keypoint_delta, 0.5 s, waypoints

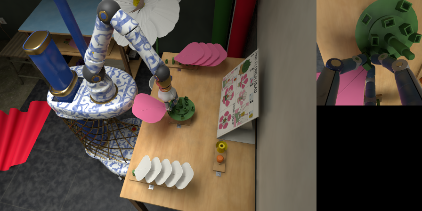R -47 1031 704, 9 100 -1, 74 -7 -67, 11, tips 0 -14 146, 10 6 147, -12 10 148. Base. Camera 1933, -9 82 56, 99 11 0

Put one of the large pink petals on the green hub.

R500513498507500496490502511t500509495i500500500m511489493 B501500500
